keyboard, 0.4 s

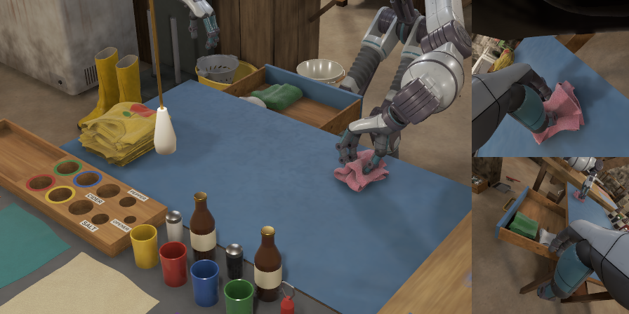R -138 918 2135, 0 100 0, 63 0 -78, 79, tips 21 8 153, 30 107 155, 6 107 155. L 293 975 1427, -14 98 -13, 72 1 -69, 22, tips 22 -41 151, 30 -83 154, 6 -85 153. Base. Camera 1805, -2 55 84, 100 3 0

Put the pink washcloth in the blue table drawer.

L> x20 thumb 1 -15 -5 index 0 10 -3 middle 0 7 -1
